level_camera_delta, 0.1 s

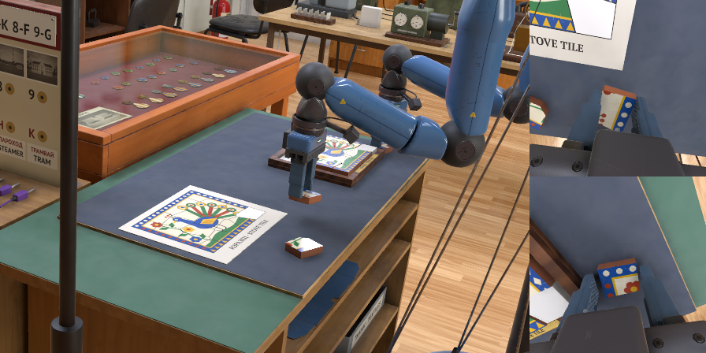R 379 655 1953, 0 100 0, 71 0 70, 51. L 137 612 1486, 0 100 -1, 44 1 90, 38. Base. Camera 687, 4 37 93, 99 -10 0

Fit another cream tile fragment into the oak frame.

R500500500 L500500549501471500462 B500500500
